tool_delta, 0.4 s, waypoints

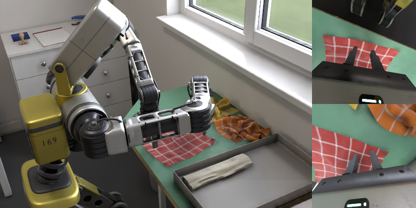R 131 841 1218, 0 100 0, 91 0 -41, 35. L -59 838 1150, 0 100 0, -55 0 84, 39. Base. Camera 875, -3 50 86, 100 5 0

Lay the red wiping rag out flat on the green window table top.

R516479508500500533501 L497499509500500502500 B500500500
